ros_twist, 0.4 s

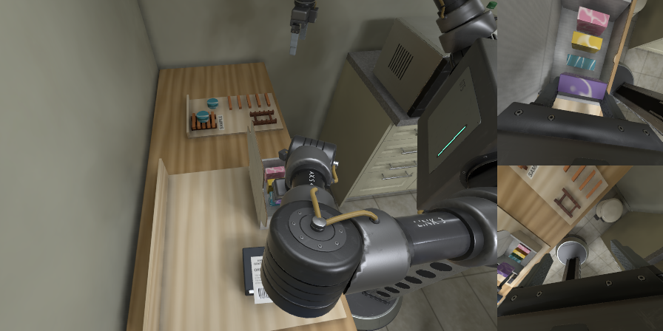R 578 -268 1261, 0 0 -100, 0 -100 0, 110. L 437 195 1035, 16 -24 -96, -85 -52 -1, 68. Base. Camera 398 598 1680, 23 -57 -79, -92 -39 1

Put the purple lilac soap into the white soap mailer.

right_twist: {linear: {x: 0.000, y: 0.000, z: 0.000}, angular: {x: 0.00, y: 0.00, z: 0.00}}
right_gripper: {position: 0.110}
left_twist: {linear: {x: -0.006, y: -0.009, z: -0.066}, angular: {x: 0.00, y: 0.00, z: 0.00}}
left_gripper: {position: 0.059}
cmd_vel: {linear: {x: 0.000, y: 0.000}, angular: {z: 0.000}}
